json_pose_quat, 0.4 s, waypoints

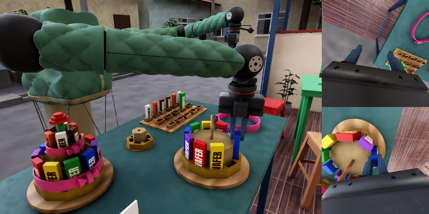R 934 -82 112, 0 0 -100, 96 26 0, 15. L 716 540 267, 0 0 -100, 12 -99 0, 74. Base. Camera 1057 -616 391, -56 76 -34, 81 58 -4
{"right": {"position": [0.934, -0.082, 0.112], "rotation": [0.001, 0.607, 0.795, 0.002], "gripper": 0.015}, "left": {"position": [0.716, 0.540, 0.267], "rotation": [0.000, -0.998, -0.060, 0.002], "gripper": 0.074}, "base": [0.000, 0.000, 0.000]}

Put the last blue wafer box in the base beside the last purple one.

{"right": {"position": [0.934, -0.082, 0.106], "rotation": [0.000, 0.607, 0.795, 0.002], "gripper": 0.026}}
